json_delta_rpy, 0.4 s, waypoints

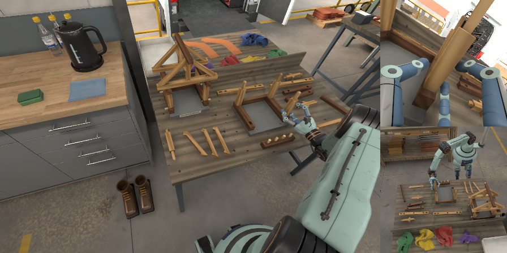R 472 -472 874, 100 7 4, 7 -100 1, 48, tips 0 -37 147, 24 17 145, -24 17 145. Base. Head -17 53. Camera 43 188 1526, 58 -18 -80, -30 -96 0

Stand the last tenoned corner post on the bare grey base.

{"arm": {"position": {"x": -21.8, "y": -0.7, "z": -0.3}, "grip": 0.36, "thumb": {"thumb_x": 0.0, "thumb_y": 3.1, "thumb_z": 0.0}, "index": {"index_x": 4.3, "index_y": 0.4, "index_z": 1.6}, "middle": {"middle_x": -5.0, "middle_y": 0.0, "middle_z": 1.0}}, "base": {"forward": -0.1, "left": -0.3, "turn_left": 0.0}, "head": {"pan": 0.1, "tilt": 0.0}}
